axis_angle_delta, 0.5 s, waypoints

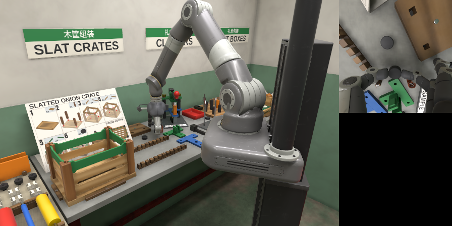R 489 -307 28, 0 -1 -100, 45 -89 1, 27, tips 0 -28 157, 30 104 172, 0 23 160, -30 108 170. Base. Camera 54 801 570, 29 -89 -34, -95 -31 0

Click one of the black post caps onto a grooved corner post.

position: 1.3 8.1 5.4; rotation: 0.16 0.01 -0.99 3.1; gripper: 1.3; thumb: 0.0 0.2 -0.1; index: 0.0 -0.4 0.1; middle: 0.0 -0.4 -0.1; ring: 0.0 -0.6 0.2
base: 0.0 0.0 0.0
